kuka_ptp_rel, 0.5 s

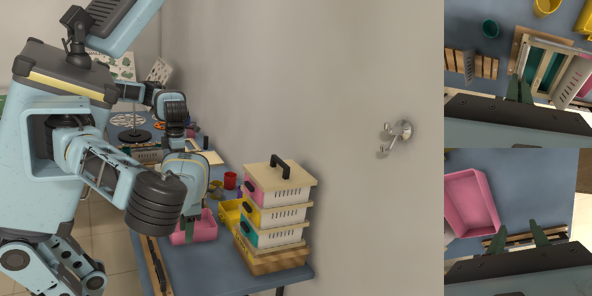R joints 108 69 -107 135 76 -77 68, 330 -286 92, 0 0 -100, 0 -100 0, 48. L joints 97 21 -84 116 79 -97 93, 375 41 137, 0 1 -100, 0 -100 -1, 4. Torso joints 453. Base. Camera 83 -1117 738, 35 85 -40, 93 -35 6

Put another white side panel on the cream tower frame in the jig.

R: PTP_REL {A1 0.00, A2 -0.07, A3 0.01, A4 -0.30, A5 0.14, A6 0.06, A7 -0.24}
L: PTP_REL {A1 -1.86, A2 0.00, A3 -1.51, A4 -1.28, A5 -2.54, A6 1.52, A7 -1.14}
L: GRIP(0.0)
